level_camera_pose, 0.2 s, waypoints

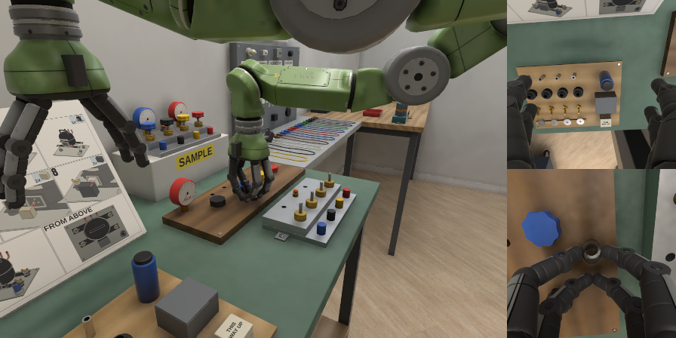R -12 299 635, 0 100 0, 80 0 -60, 19, tips 18 -17 146, 18 18 147, -18 8 147, -18 -6 147. L -214 130 339, 0 100 0, 59 0 81, 126, tips 18 74 147, 18 -74 147, -18 -74 147, -18 74 147. Base. Camera 323, 0 35 94, 100 0 0
R497575409500600500580500440019t500500500i500500500m500500500r500500500 L446532335500600500559500581126t500500500i500500500m500500500r500500500 B500500500

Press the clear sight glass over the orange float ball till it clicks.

R497575409500600500580500440001t500512495i500481492m500484491r500518490
